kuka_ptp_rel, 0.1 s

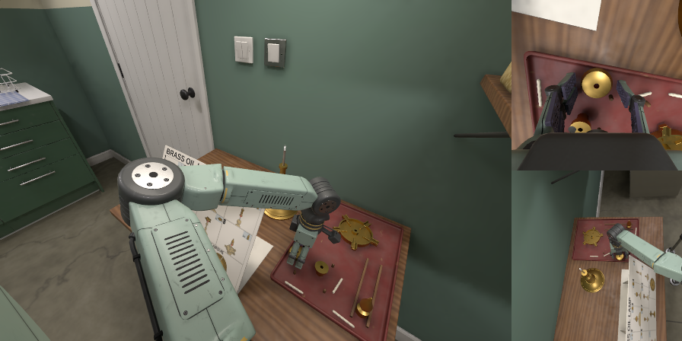R joints -71 106 102 122 86 77 36, 624 113 26, -1 10 -100, 100 9 0, 68. Torso joints 599. Base. Camera 232 43 614, 70 40 -59, 50 -87 0

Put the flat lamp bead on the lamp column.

GRIP(27.9)
